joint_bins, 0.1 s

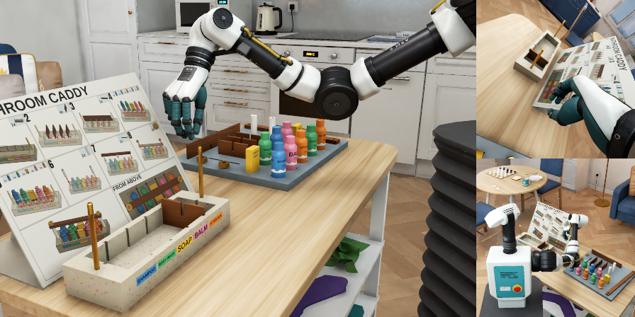R joints 49 30 80 52 -101 -42, 591 -387 145, -2 -3 -100, 69 72 -4, 16, tips 15 31 124, 24 63 125, 6 62 125, -10 41 66, -21 39 59. Torso joints 294. Base. Camera 749 636 429, -23 -92 -32, -97 25 -1

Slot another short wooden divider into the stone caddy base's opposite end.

120 142 129 143 135 125 43 128 128 128 128 128 128 128 128 128 128 128 128 128 128 128 128 128 128 128
